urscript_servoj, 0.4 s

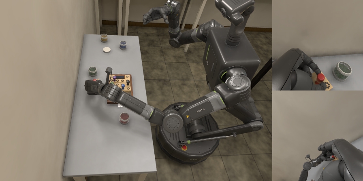R joints 38 36 18 134 -94 70 -98, 427 -174 299, 6 100 -5, 100 -6 3, 96, tips 15 -12 123, 21 106 124, 4 106 125, -13 107 122, -28 104 102. L joints 71 19 -39 60 70 -48 36, 741 68 43, 4 -78 -62, -100 -5 0, 10, tips 15 -27 124, 16 -62 126, 6 -43 74, -10 -40 66, -22 -39 59. Torso joints 155. Camera 586 764 851, -7 -63 -78, -100 -1 10
servoj([0.6680, 0.6298, 0.3126, 2.3438, -1.6420, 1.2153, -1.7100]) # right
rq_move(0) # right
set_thumb([0.015, -0.012, 0.123]) # right
set_index([0.021, 0.106, 0.124]) # right
set_middle([0.004, 0.106, 0.125]) # right
set_ring([-0.013, 0.107, 0.122]) # right
set_little([-0.028, 0.104, 0.102]) # right
servoj([1.2373, 0.3401, -0.6839, 1.0539, 1.2184, -0.8456, 0.6221]) # left
rq_move(228) # left
set_thumb([0.015, -0.027, 0.124]) # left
set_index([0.016, -0.062, 0.126]) # left
set_middle([0.006, -0.043, 0.074]) # left
set_ring([-0.010, -0.040, 0.066]) # left
set_little([-0.022, -0.039, 0.059]) # left
set_torso([0.155])

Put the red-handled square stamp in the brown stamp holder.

servoj([1.2404, 0.3404, -0.6841, 1.0555, 1.2171, -0.8485, 0.6260]) # left
rq_move(255) # left
set_thumb([0.015, -0.033, 0.124]) # left
set_index([0.016, -0.055, 0.124]) # left
set_ring([-0.010, -0.040, 0.065]) # left
set_little([-0.021, -0.039, 0.059]) # left
